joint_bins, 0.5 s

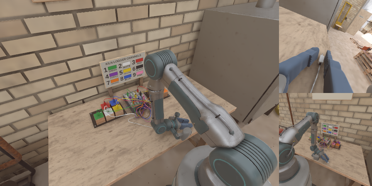R joints 1 64 126 -79 66 4, 324 -225 33, -26 -89 -37, -97 23 11, 21. Torso joints 282. Base. Camera 45 324 760, 66 -40 -64, -54 -84 -3

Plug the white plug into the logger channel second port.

128 135 123 128 128 130 46 128 128 128 128
